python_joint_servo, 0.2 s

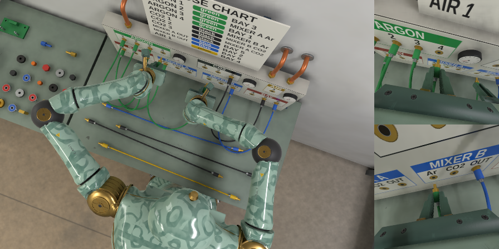R joints 108 -5 -113 81 -144 81 -105, 591 78 913, 64 1 -77, 1 -100 0, 15. L joints 130 57 -118 115 -133 70 -133, 590 278 1028, 64 0 -76, 0 -100 0, 15. Torso joints 266. Base. Camera 254 35 2072, 15 5 -99, 35 -94 0
right.servo_j([1.891, -0.092, -1.973, 1.415, -2.518, 1.411, -1.824])
right.gripper.move(0.015)
left.servo_j([2.272, 0.992, -2.067, 2.004, -2.318, 1.220, -2.329])
left.gripper.move(0.015)
torso.move(0.266)
base.move(0.000, 0.000, 0.000)

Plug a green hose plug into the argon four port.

right.servo_j([1.884, -0.086, -1.973, 1.397, -2.520, 1.388, -1.835])
right.gripper.move(0.000)
left.servo_j([2.258, 0.977, -2.061, 1.962, -2.302, 1.202, -2.347])
left.gripper.move(0.000)
